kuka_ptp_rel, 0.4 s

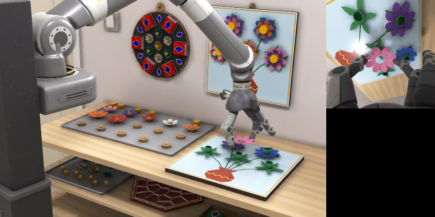R joints 6 61 -27 86 22 45 -45, 624 -276 896, 1 -7 -100, 97 -23 3, 70, tips 0 -48 176, 30 114 165, 0 45 178, -30 114 166. Torso joints 902. Base. Camera -680 -1134 1527, 69 65 -32, 69 -72 1

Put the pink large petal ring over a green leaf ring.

PTP_REL {A1 8.77, A2 4.58, A3 1.40, A4 -9.80, A5 -3.39, A6 4.07, A7 -6.74}
GRIP(54.4)
SET_middle({middle_x 0.0, middle_y -1.0, middle_z 0.2})
